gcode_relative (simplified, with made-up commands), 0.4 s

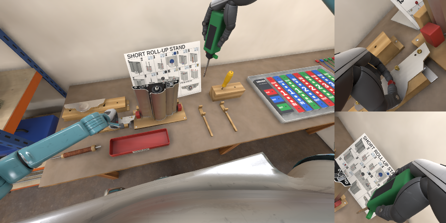R 471 -253 427, 0 0 -100, 95 31 0, 36, tips 15 20 124, 24 71 125, 6 71 125. L 491 174 26, 0 0 -100, -100 4 0, 1, tips 17 -35 106, 19 -56 108, 7 -45 63. Base. Camera 119 -17 623, 53 -13 -84, -24 -97 0

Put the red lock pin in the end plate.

T1 G91 G1 X0.0 Y0.0 Z0.0 A0.0 B0.0 C0.0 S20.8
T2 G91 G1 X0.0 Y-0.4 Z-4.7 A0.0 B0.0 C0.0 S0.0
